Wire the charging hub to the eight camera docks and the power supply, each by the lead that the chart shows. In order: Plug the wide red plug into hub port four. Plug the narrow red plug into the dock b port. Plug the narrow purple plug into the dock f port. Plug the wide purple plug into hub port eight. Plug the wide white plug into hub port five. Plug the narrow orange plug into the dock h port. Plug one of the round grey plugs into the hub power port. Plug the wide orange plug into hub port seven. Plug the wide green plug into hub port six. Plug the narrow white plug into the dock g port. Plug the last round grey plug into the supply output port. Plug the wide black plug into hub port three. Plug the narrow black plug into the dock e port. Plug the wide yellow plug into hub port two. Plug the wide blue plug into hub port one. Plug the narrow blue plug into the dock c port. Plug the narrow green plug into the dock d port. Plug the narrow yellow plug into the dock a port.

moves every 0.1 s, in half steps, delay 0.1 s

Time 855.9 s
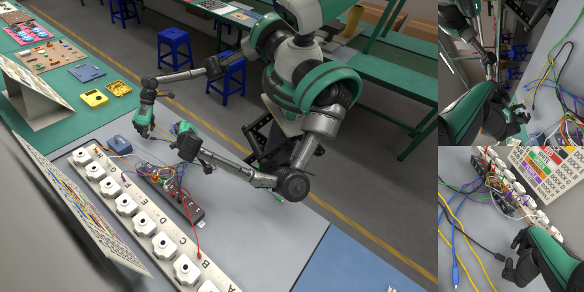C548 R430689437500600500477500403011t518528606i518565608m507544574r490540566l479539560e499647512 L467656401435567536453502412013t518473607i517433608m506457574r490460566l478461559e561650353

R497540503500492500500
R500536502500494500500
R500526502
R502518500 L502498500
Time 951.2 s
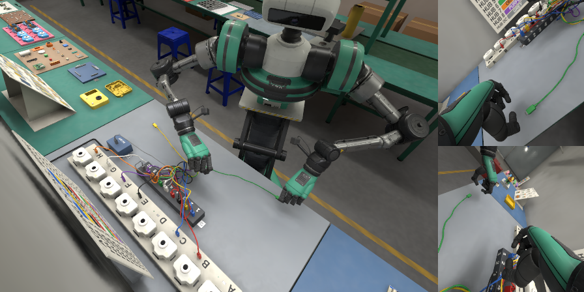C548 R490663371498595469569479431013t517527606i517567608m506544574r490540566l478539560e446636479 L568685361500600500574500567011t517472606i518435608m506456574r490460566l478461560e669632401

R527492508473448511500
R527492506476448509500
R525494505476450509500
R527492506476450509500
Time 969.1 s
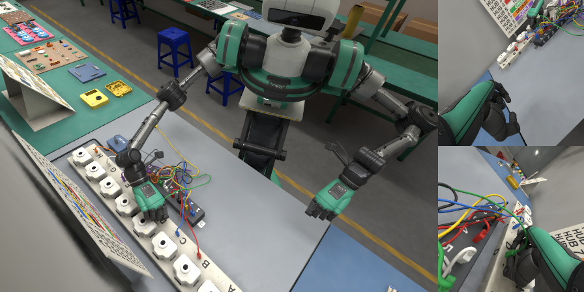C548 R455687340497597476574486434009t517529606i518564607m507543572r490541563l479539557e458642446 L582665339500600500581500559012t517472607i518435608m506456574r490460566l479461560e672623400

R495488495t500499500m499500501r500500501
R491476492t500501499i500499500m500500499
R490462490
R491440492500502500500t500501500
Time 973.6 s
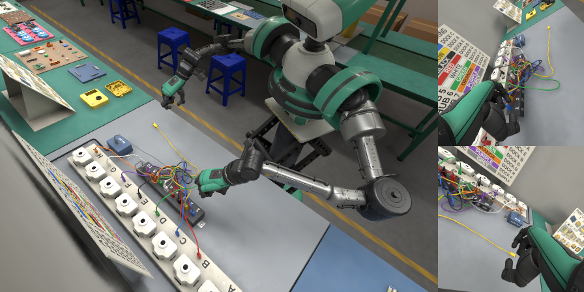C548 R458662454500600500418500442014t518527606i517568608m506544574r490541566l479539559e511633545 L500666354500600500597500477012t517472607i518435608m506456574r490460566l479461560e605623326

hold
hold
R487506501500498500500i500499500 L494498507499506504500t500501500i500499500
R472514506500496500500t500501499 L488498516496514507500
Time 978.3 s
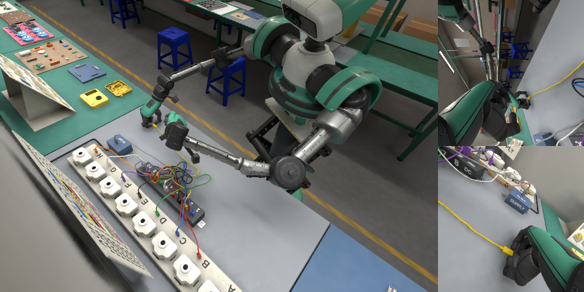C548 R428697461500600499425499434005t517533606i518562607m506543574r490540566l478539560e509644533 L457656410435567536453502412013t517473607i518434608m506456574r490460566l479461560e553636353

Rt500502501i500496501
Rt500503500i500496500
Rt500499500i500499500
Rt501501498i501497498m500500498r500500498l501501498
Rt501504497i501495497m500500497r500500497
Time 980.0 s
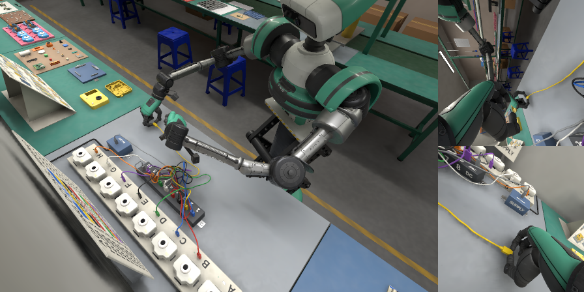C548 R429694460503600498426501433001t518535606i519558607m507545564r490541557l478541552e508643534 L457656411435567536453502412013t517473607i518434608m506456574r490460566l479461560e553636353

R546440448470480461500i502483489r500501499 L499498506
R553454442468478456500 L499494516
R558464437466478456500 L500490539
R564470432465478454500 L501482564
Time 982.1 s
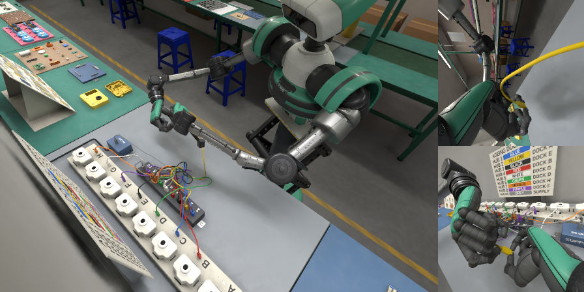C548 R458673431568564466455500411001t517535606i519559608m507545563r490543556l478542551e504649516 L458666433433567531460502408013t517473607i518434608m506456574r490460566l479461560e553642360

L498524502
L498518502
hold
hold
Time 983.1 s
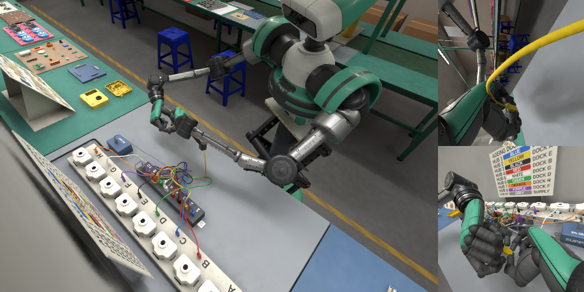C548 R458673431568564466455500411001t517535606i519559608m507545563r490543556l478542551e504649516 L458670433432567529462502407013t517473607i518434608m506456574r490460566l479461560e553643361

L500498500
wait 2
Lt500495500i500506500
hold
Li500506500
Lt500498500i501506500
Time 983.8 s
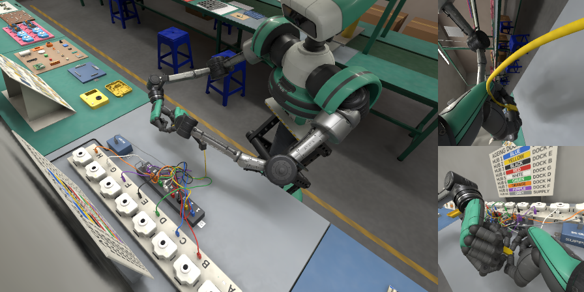C548 R458673431568564466455500411001t517535606i519559608m507545563r490543556l478542551e504649516 L458670433432567529462502407006t517469607i518439608m506456574r490460566l479461560e553643361

Li501506500
Lt500503500i501506500
Rt504517490 Lt501497498i501504497
Lt501488494i502511492m500500497r500500498l500500498
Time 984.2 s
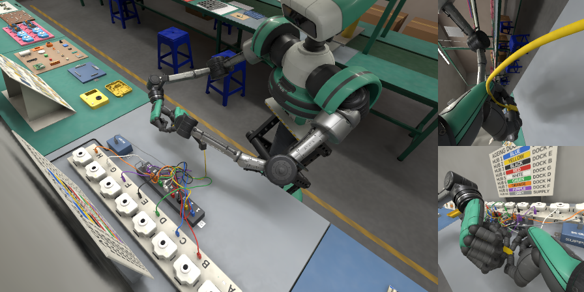C548 R458673431568564466455500411001t517535606i519559608m507545563r490543556l478542551e504649516 L458670433432567529462502407005t517470607i519444609m506456574r490460566l479461560e553643361

Lt502479489i503516488r500500497
Lt502479487i504519486m500500497l501500497
Lt503478487i505521485m500500497r500500497
Lm500500497r500500497l501499497
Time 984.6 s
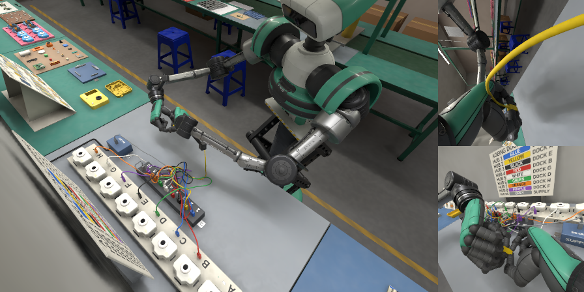C548 R458673431568565466455500411001t518535606i519558608m507545563r490543556l478542551e504649516 L458670433432567529462502407002t518467607i519444609m507456570r490460562l479461557e553643361

Lm500500497r500500497
Lt503478486m500500497r500500497l500500498
Li505522484m500500497r500500497l500500498
Rt503513493i503486492
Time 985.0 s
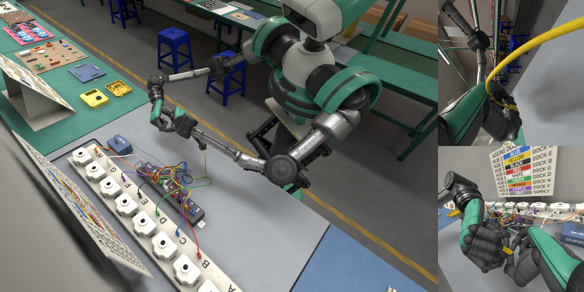C548 R458673431568564466455500411001t518535606i519558608m507545563r490543556l478542551e504649516 L458670433432567529462502407002t518467607i518444609m507456567r491460559l479461554e553643361

Rt501505498i501495498 Lt503477485i505523483m500500497r499499498l500499498
Rt500499500i501500500
Rt500499500i500502500
Rt500498500i500502500 Lm500499499r500498499l500499499
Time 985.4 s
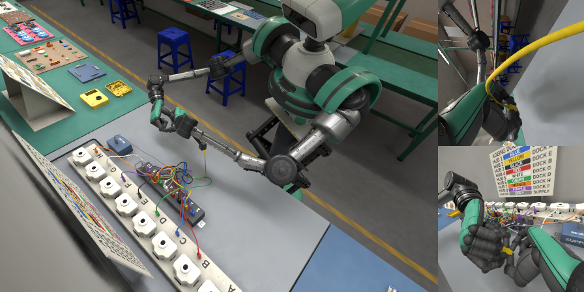C548 R458673431568564466455500411003t517534606i519559608m507545563r490543556l478542551e504649516 L458670433432567529462502407002t518466607i519444609m507456563r490459557l479460552e553643361

Rt500497501i499503500
Rt500494500i499506500m500500502r500499501l500499501
Rm500499505r500497503l500500503
Rm500498507r500498506l500499504
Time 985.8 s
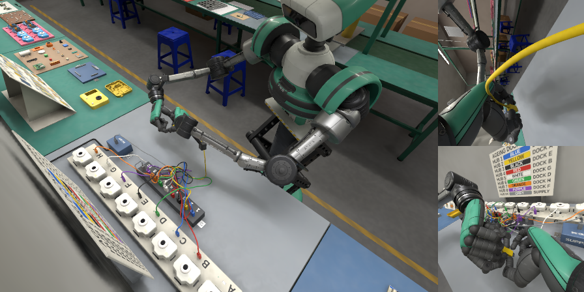C548 R458673431568564466455500411010t517529607i518564608m507545564r490542557l478541552e504649516 L458670433432567529462502407002t518466607i519444609m507455563r490458556l478459551e553643361

Rm500499507l501497504
Ri500500499m500500506r500500503l501498504
Rr500500502l501499504
Rr500500502
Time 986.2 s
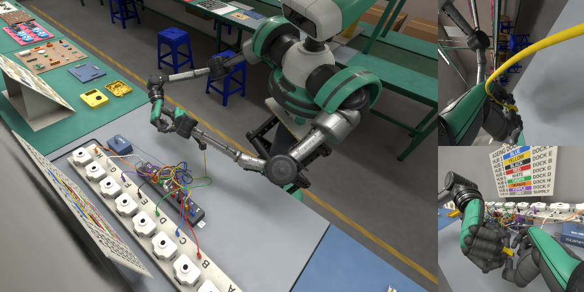C548 R458673431568564466455500411012t517528606i518566607m507543574r490540563l479539558e504649516 L458670433432567529462502407002t518466607i519444609m507455563r490458556l478459551e553643361

R498498500r500500502
R495496503r500500502l500500501
R479492510r500500502
R464488517
R450484522
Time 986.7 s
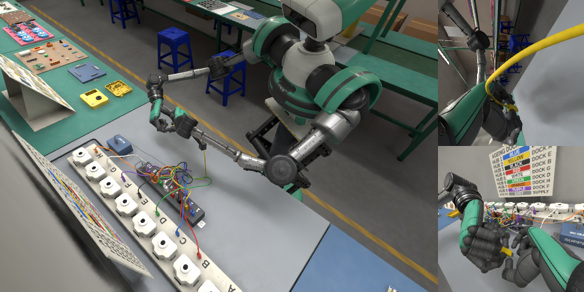C548 R455672433568565466455500411012t517528606i518566607m507544574r490540566l479539560e502647514 L458670433432567529462502407002t518466607i519444609m507455563r490458556l478459551e553643361

R450484522
R468488516
R489496506500500500500
hold
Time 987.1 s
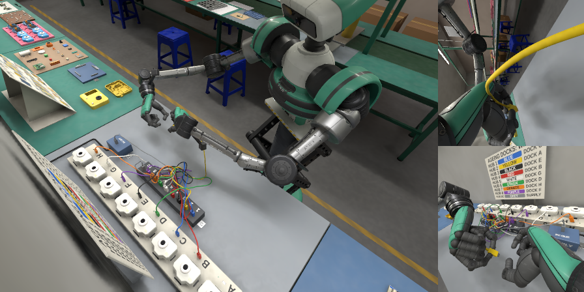C548 R447670436569564466455500411012t517528606i518566607m507544574r490540566l479539560e499643511 L458670433432567529462502407002t518466607i519444609m507455563r490458556l478459551e553643361

hold
hold
R501496504503502505500t500501500 L514500493500498498500
R500492510508506510500 L530500484500496498500
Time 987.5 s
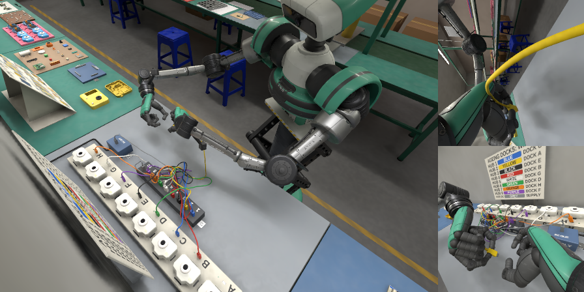C548 R447670436568564466455500411012t517528606i518566607m507544574r490540566l479539560e499643511 L458670433432567529462502407002t518466607i519444609m507455563r490458556l478459551e553643361

R502484521517512518500e513492556 L558498469501490494500
R507480526523518527500 L583498456502486492500
R517480528528522533500 L601498446502484490500
R523484525529524535500 L609500441503484488500e600496425
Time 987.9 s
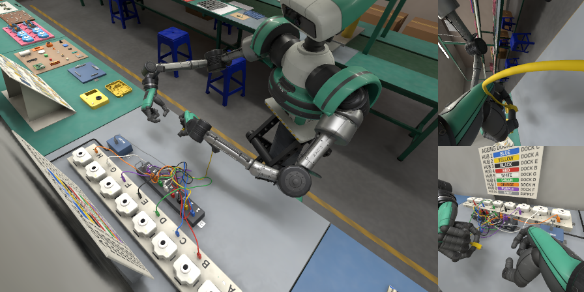C548 R447668440555577469446504416011t517528606i518566607m507544574r490540566l479539560e501642520 L470670426433570525470504405002t518466607i519444609m507455563r490457556l478459551e562645352

R526488524531524535500 L607502437503482486500e605486428
R528494520529522535500 L603504430503478484500e610476435
R531496519529522535500 L598504423503476484500e613468442
R533494519529522535500 L593504418506476483500e616454447
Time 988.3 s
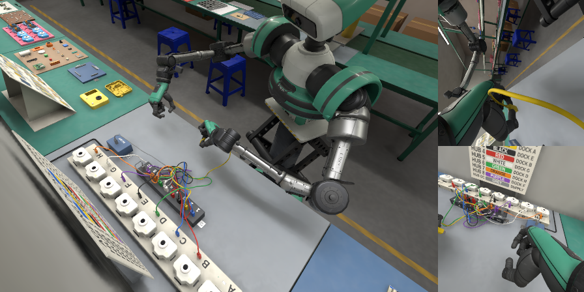C548 R452666445530593480432505427011t517528606i518566607m507544574r490540566l479539560e506638535 L492671413436575517484509402002t518466607i519444610m507455563r490457556l478459551e583643338

R533494519529522535500 L590506415506474483500
R529494516528520533500 L584504414504474480500
R522496513521516525500 L570504411504476482500
R512498509513510515500 L553502407503478484500
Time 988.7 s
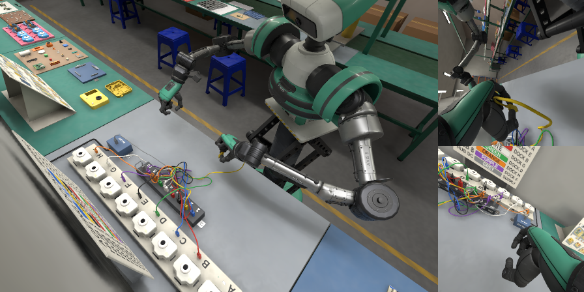C548 R457665450503600497421501439011t517528606i518566607m507544574r490540566l479539560e509633543 L511672393444583509505514401002t518466607i519444610m507455563r490457556l478459551e611628328

R505500505507504506500 L528500406503482486500
L508498406503484488500
R498498500500500500500 L497498401504486491500
L493496396504486491500
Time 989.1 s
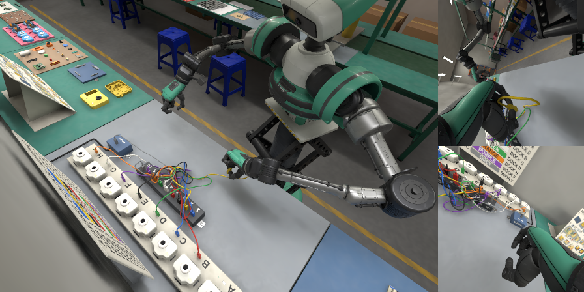C548 R458665451500600500419500441011t517528606i518566607m507544574r490540566l479539560e509633543 L515672374450587504518515403002t518466607i519444610m507455563r490457556l478459551e619618326

R500500500 L492496394502486490500
L492496396502486490500
L492496396502484490500
L493496396502484490500
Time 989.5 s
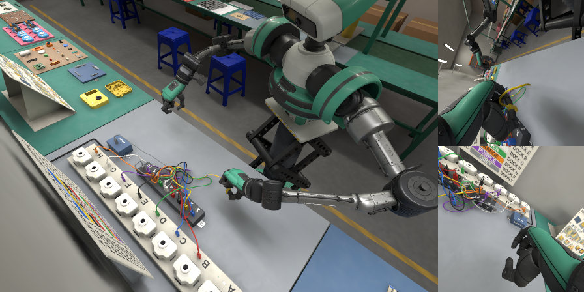C548 R458665451500600500419500441011t517528606i518566607m507544574r490540566l479539560e509633543 L513671355455589502527516405002t518466607i519444610m507455563r490457556l478459551e620616326

L497496399503482488500
L502496404503482488500
L507496409503480488500
L510494414503480486500
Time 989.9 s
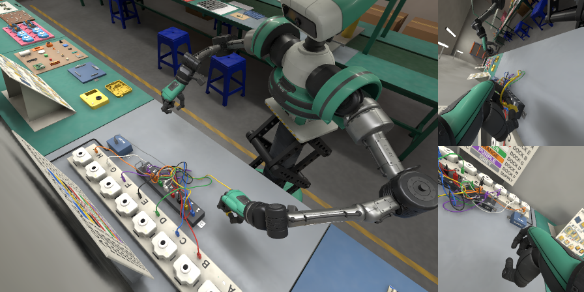C548 R458665451500600500419500441011t517528606i518566607m507544574r490540566l479539560e509633543 L513671335462592499539515409002t518466607i519444610m507455563r490457556l478459551e619617326

L509494420503480486500e492496498
L509494428503482488500
L507496446500486490500
L505498466501490494500
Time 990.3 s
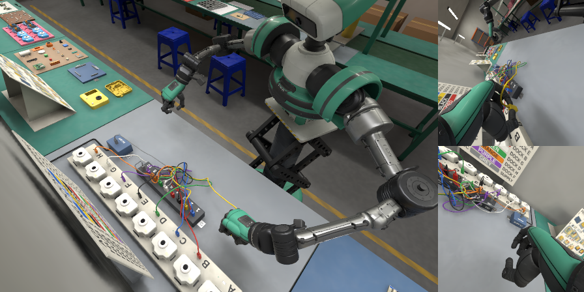C548 R458665451500600500419500441011t517528606i518566607m507544574r490540566l479539560e509633543 L516670318471596497553513416002t518466607i519444610m507455563r490457556l478459551e617616325

L501500484
hold
hold
hold
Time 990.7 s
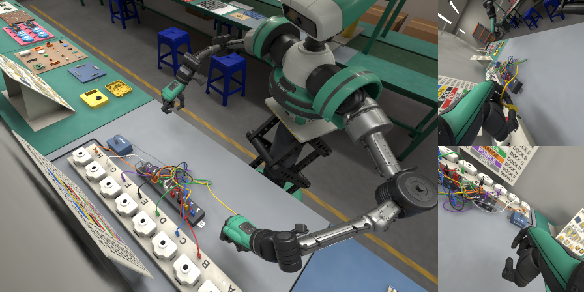C548 R458665451500600500419500441011t517528606i518566607m507544574r490540566l479539560e509633543 L516670316472596496555513417002t518466607i519444610m507455563r490457556l478459551e617617325

hold
L500500492500498498500
L496500481501494496500
L491502465501490494500
L490504451502488492500
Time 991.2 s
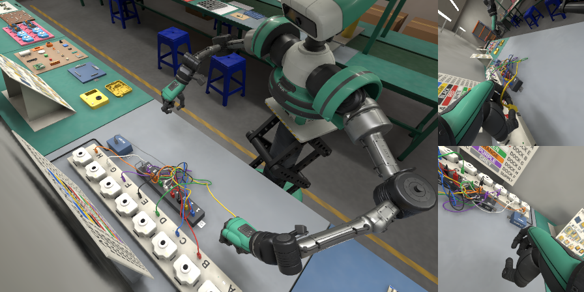C548 R458665451500600500419500441011t517528606i518566607m507544574r490540566l479539560e509633543 L515670314474596496557512419002t518466607i519444610m507455563r490457556l478459551e616617325

L487506438502486490500
L486506432503482488500
L486512434503482488500
L486520440503484488500
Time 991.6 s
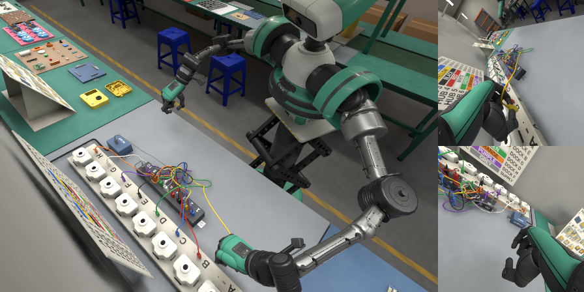C548 R458665451500600500419500441011t517528606i518566607m507544574r490540566l479539560e509633543 L513672300482598496567509426002t518466607i519444610m507455563r490457556l478459551e605622326

L490530453500486490500
L491538465500488492500
L494538478
L497534487500496498500
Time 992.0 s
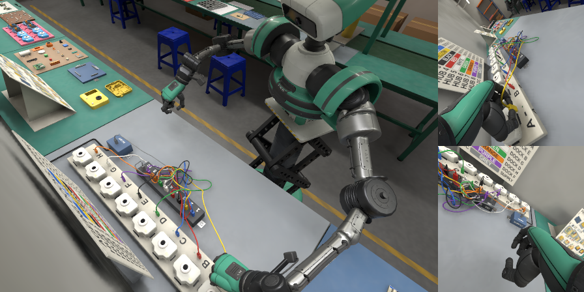C548 R458665451500600500419500441011t517528606i518566607m507544574r490540566l479539560e509633543 L511679292488599495573506432002t518466607i519444610m507455563r490457556l478459551e596625327

L499524496
L500516500
hold
hold
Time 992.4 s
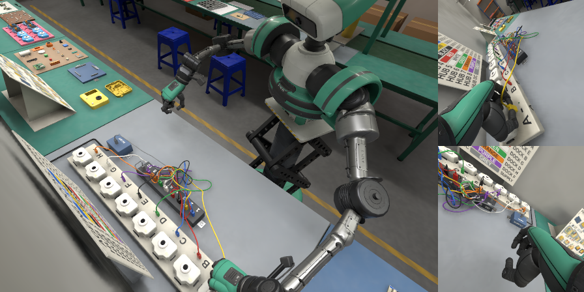C548 R458665451500600500419500441011t517528606i518566607m507544574r490540566l479539560e509633543 L511683291488599495574505433002t518466607i519444610m507455563r490457556l478459551e595627327

hold
L502506500
L502512502
L500514502500500502500
L500514502
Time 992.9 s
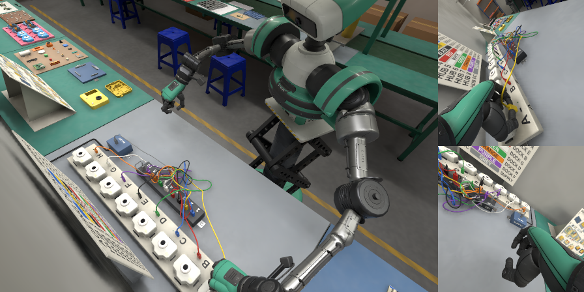C548 R458665451500600500419500441011t517528606i518566607m507544574r490540566l479539560e509633543 L511684292488599495574505433002t518466607i519444610m507455563r490457556l478459551e595627327

L500514502499496504500
L502514500499494506500
L502510500501492506500
L504510499501494506500
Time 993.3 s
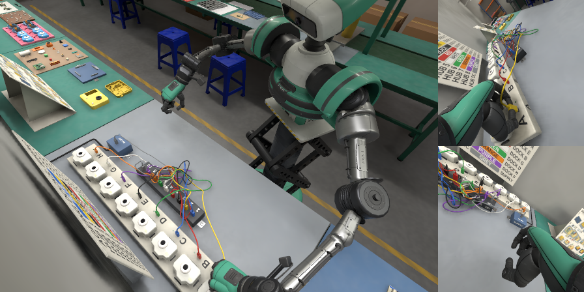C548 R458665451500600500419500441011t517528606i518566607m507544574r490540566l479539560e509633543 L511687292486599494575507434002t518466607i519444610m507455563r490457556l478459551e597628328

L502514498499508504500
L502514500500522502500
L500514500500514500500
L500514500500496498500
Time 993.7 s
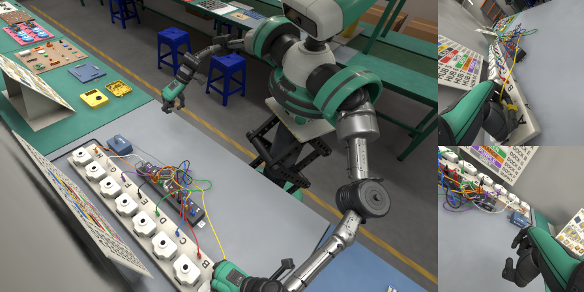C548 R458665451500600500419500441011t517528606i518566607m507544574r490540566l479539560e509633543 L511687292482598495570510430002t517466607i519443610m507455563r490457556l478459551e595629328

L502512500500490498500
hold
hold
hold
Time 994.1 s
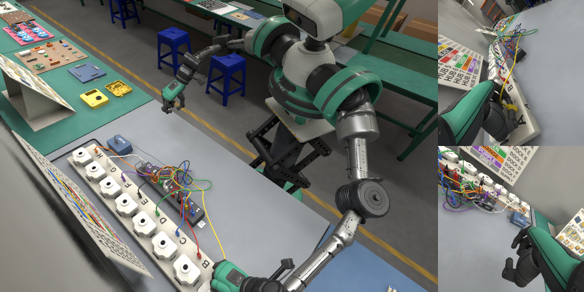C548 R458665451500600500419500441011t517528606i518566607m507544574r490540566l479539560e509633543 L511687292482598495574510433002t517466607i519443610m507455563r490457556l478459551e597629328

L502518500500498500500e504500499
L502524498500496502500e508502500
L502528498500498502500
L502532500
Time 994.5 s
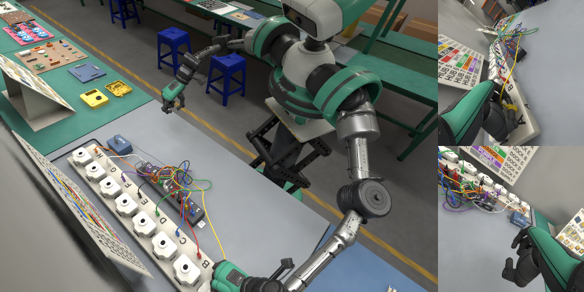C548 R458665451500600500419500441011t517528606i518566607m507544574r490540566l479539560e509633543 L511688292481598494575510434002t517466606i519443610m507455563r490457556l478459551e598629328

L502528500
hold
hold
R485494493502502500500 L502522500500500498500t503480489i505522484m500500501
